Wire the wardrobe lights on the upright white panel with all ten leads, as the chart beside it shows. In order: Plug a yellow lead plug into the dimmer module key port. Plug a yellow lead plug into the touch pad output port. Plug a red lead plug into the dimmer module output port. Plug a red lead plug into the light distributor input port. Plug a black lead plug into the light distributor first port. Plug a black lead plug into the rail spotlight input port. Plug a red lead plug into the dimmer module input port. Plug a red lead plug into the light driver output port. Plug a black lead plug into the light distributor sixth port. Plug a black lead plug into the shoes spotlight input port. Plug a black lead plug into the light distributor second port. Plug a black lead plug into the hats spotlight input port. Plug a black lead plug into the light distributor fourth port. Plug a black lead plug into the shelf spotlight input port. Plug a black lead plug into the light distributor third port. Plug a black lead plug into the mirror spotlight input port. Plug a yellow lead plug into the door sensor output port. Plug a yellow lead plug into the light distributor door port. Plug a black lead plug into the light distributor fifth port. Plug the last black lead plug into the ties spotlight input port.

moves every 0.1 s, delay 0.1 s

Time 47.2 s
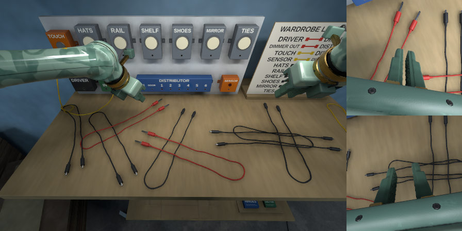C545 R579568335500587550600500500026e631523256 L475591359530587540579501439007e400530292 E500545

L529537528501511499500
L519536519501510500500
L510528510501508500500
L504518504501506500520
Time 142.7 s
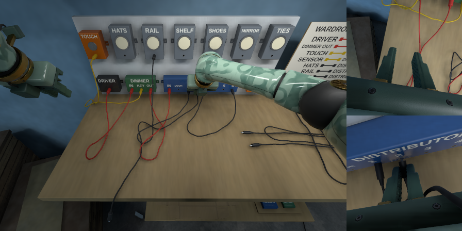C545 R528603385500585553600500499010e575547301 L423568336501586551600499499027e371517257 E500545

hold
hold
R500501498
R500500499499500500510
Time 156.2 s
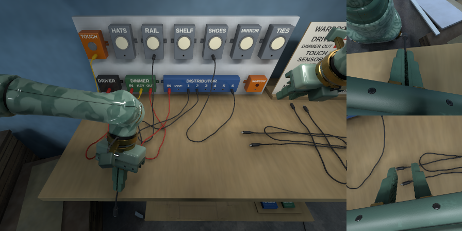C545 R580568333500586551600500499024e632530256 L465606285485587453404499529003e406537296 E500545

L526475509499476500500
L531480509500470499500
L535486509501467499500
L538491509500467499500
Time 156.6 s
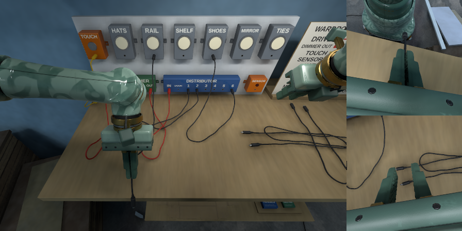C545 R580568333500586551600500499024e632530256 L476596289503587450400499492003e408530296 E500545

L540495510500467499500e508496503
L540498510500467499500e509495503
L539500509501467499500
L539501509501467499500
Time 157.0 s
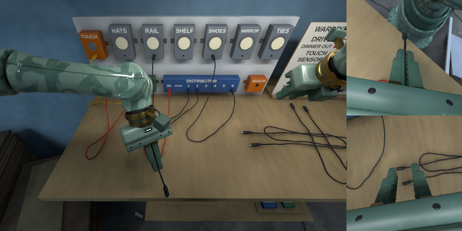C545 R580568333501586551600500499024e632530256 L491594293523587455412499452003e411528298 E500545

L539502510501467499500
L538502509501469499500e517489504
L530502507501476499500e516488503
L521503506501483499500e512491502
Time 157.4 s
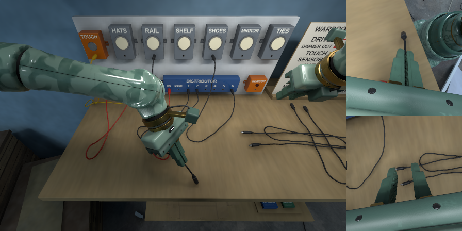C545 R580568333501586551600500499024e632530256 L509595297542587473447499415002e418525299 E500545

L510508506501491499500
L501514507
L495519510
L492523513
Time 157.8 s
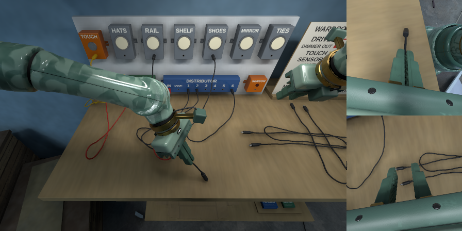C545 R580568333500586551600500499024e632530256 L512599300545587478456500410002e421525301 E500545

L491524515
L491523515
L490520515
L490517514
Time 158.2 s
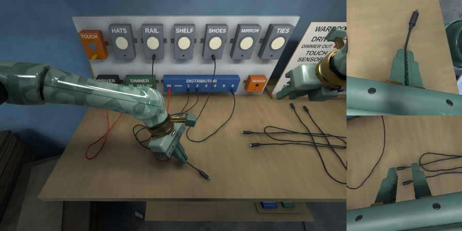C545 R580568333500586551600500499024e632530256 L509609306545586478456500410002e420534301 E500545

L493512511
L496507507500500500524
L498503503
hold
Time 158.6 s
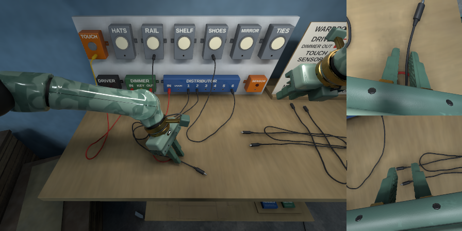C545 R580568333500586551600500499024e632530256 L506614311545586478456500410027e418539301 E500545

hold
hold
hold
L500498499e503495501
L500493499
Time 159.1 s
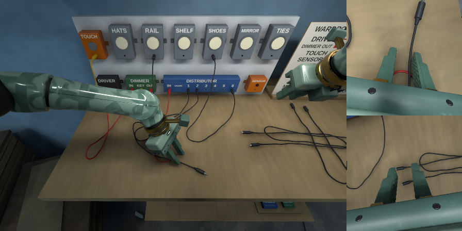C545 R580568333500586551600500499024e632530256 L506614311545586478456500410026e418539301 E500545

L500487500
L500482500
L500480500
L500486499
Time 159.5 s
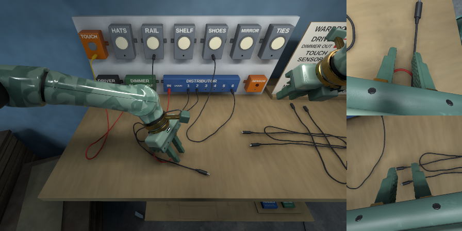C545 R580568333500586551600500499024e632530256 L506609311545586478456500410026e418535301 E500545

hold
hold
hold
L500494499500500500520
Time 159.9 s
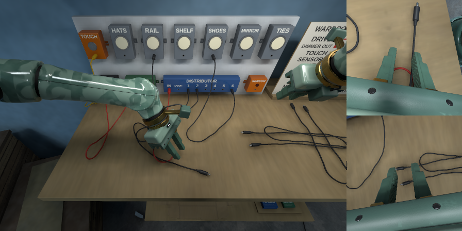C545 R580568333500586551600500499024e632530256 L506606311545586478456500410026e418533300 E500545

L502487498
L509479493
L518477487500499500500
L528490481500497500500e520483503
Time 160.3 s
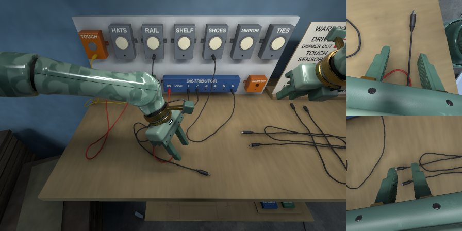C545 R580568333501586551600500499024e632530256 L509600309545587478457500410046e418530300 E500545

L532508477500495500500e528491505
L526522481501494500500
L517526489501493500500
L507521495500494500500
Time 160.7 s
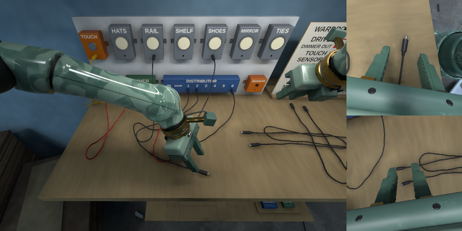C545 R580568333500586551600500499024e632531256 L520604301546587482463500407046e428526302 E500545

L502514498500496499500
L500507499
L500502499500499500500
hold
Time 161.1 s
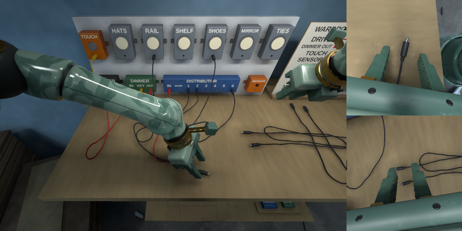C545 R580568333500586551600500499024e632531256 L521609300548586484468500405046e431529303 E500545

hold
L502509499500502500480
L504517497501505500500
L508516497
